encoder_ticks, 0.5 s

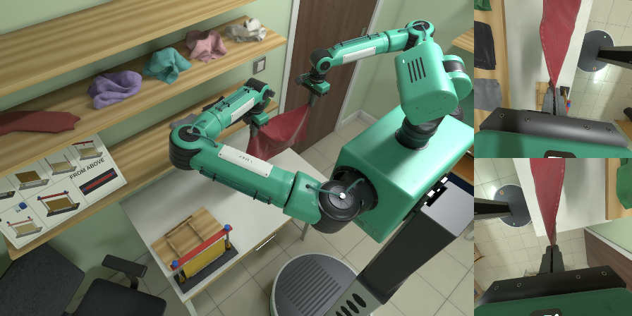R joints 103 49 -106 114 96 -80 -24, 522 -218 519, -2 2 -100, 100 -5 -2, 2. L joints 101 31 -102 107 96 -81 -19, 543 97 524, 0 1 -100, -100 5 0, 2. Torso joints 931. Base. Camera -85 673 1405, 50 -39 -77, -63 -78 -1
3219,2608,839,3350,3145,1138,1776,2,3192,2405,883,3264,3142,1123,1836,2,931,0,0,2048

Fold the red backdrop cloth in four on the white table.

3221,2607,837,3350,3143,1130,1780,0,3187,2409,882,3267,3133,1129,1819,0,931,0,0,2048
